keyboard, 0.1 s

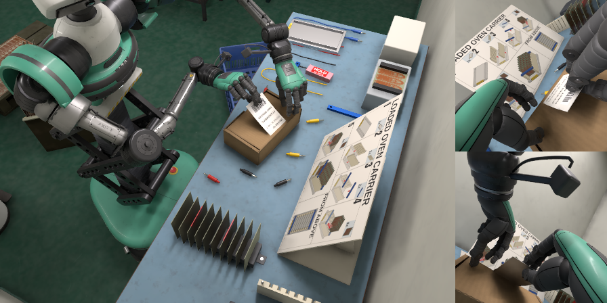R 61 834 760, 65 51 -56, 39 -86 -33, 0, tips 15 39 124, 24 50 125, 7 50 125, -10 42 56, -22 42 51. L 159 871 768, 9 96 -25, -34 26 90, 36, tips 15 -22 124, 24 -73 126, 7 -73 125, -10 -41 66, -21 -40 60. Base. Camera 961, -2 82 57, 100 3 0

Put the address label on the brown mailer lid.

R> a2 f8 w2 k1 l1 L> z19
